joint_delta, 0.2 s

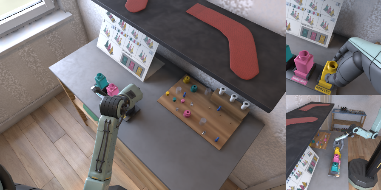R joints -45 -1 119 -6 -76 39, 438 370 109, -4 36 -93, 98 19 3, 24, tips 21 25 149, 20 84 150, 8 54 76, -13 52 67. Torso joints 694. Base. Camera 237 -91 888, 30 46 -83, 83 -56 -1

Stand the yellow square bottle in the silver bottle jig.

R500500500500500500499t500499500i500500499m500499501r500500500 B500500500
